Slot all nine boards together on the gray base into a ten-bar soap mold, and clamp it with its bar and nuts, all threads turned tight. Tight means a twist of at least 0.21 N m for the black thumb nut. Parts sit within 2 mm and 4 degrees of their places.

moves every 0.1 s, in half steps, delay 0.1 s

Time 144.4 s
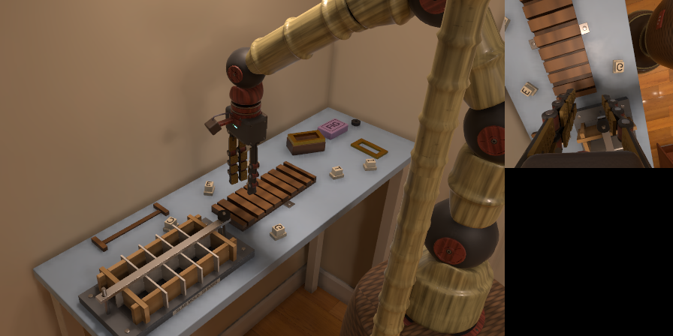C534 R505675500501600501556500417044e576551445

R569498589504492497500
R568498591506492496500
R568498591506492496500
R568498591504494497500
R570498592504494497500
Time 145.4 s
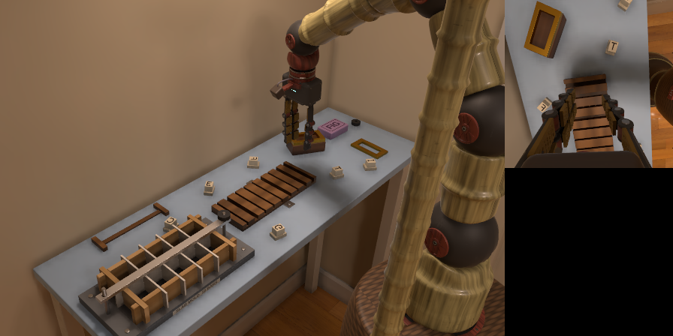C534 R540675548504600505567501426044e580555464

R568498591506492496500
R568498591506492496500
R568498591504494497500
R567498593504494497500
R569498594504492497500
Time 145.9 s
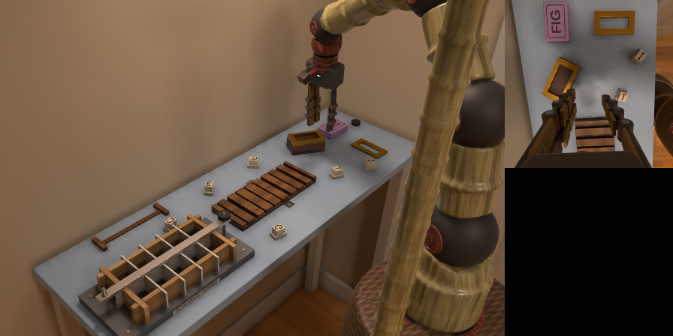C534 R557675572505600507571501430044e583560479

R568498591505492496500
R568496591505492496500
R566496590505492496500
R566498590504492497500
R564500589504494497500
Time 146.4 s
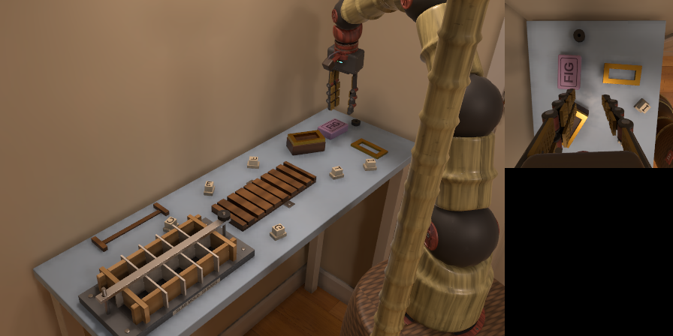C534 R575675597507599509577501436044e588569495

R563506587504494497500
R555522578505494496500
R546544564504494497500
R533560546504496497500
R523564530
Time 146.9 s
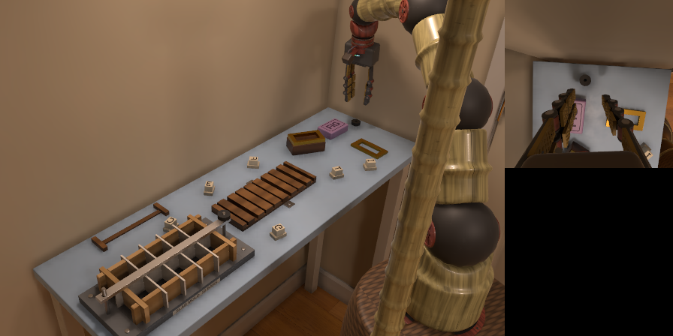C534 R590682618508599511580500440044e593582510

R511550514503498499500
R503528504503498499500
hold
R497498496
hold
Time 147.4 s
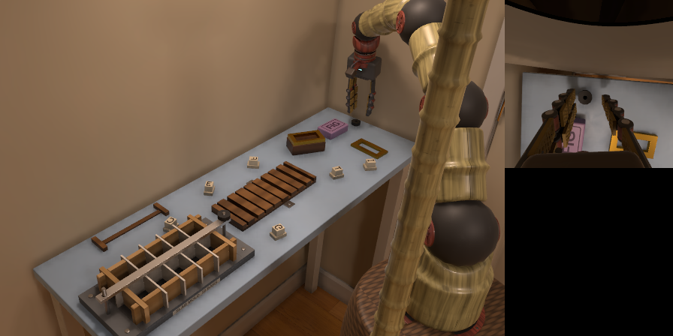C534 R593691621509599512580500441044e593586513

hold
hold
hold
R496496495
hold
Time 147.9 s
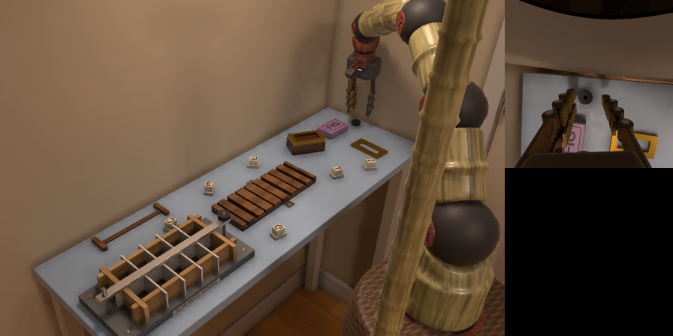C534 R592691621509599512580500441044e593586513

R496494494
hold
R499496497
hold
R498500499
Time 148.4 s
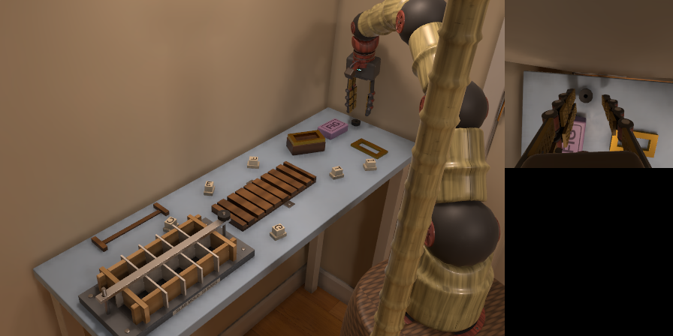C534 R592691621509599512580500441044e593586513

R496504498
R494514499
R493526501
R495534502
R497534501
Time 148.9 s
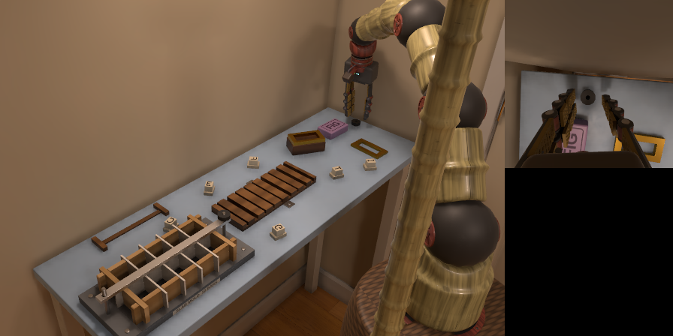C534 R591697621509599512580500441044e592589515

R499528497
R497516496
R497506496
hold
hold
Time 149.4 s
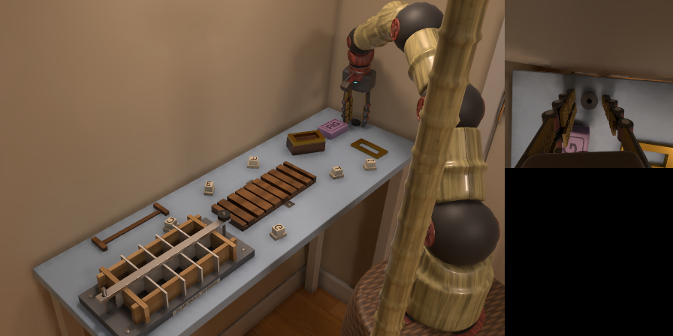C534 R590702622509599512580500441044e592591516

R502496496500500500460
R501496498500500500460
R499496497500500500460
hold
R499496497502500501460
hold
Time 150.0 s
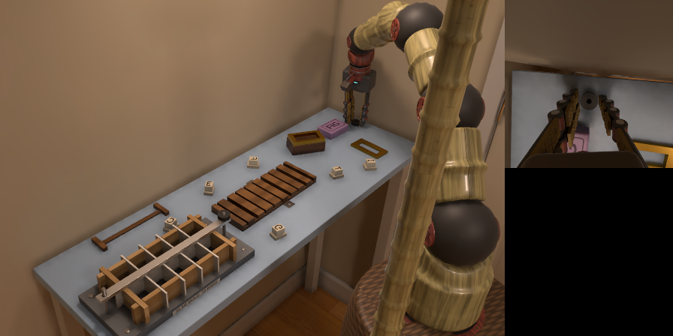C534 R591702622509599513580500441029e592591516

hold
hold
hold
R499486497
R498472495
R496446491501498498500
